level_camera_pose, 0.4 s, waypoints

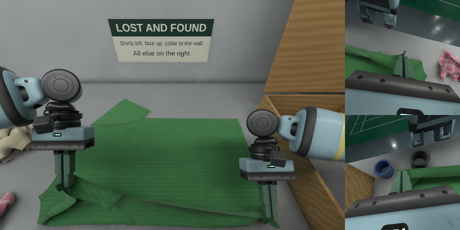R 232 433 102, 2 59 -80, -100 1 -2, 3. L -240 359 143, 0 71 -71, -100 0 -1, 3. Base. Head 0 46. Camera 523, 0 72 70, 100 0 0
R558608275502559420400501498003 L440590286500571429400500499003 B500500500 E500500

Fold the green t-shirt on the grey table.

R558610278502555417400500498001 L440599296501574433400501499001
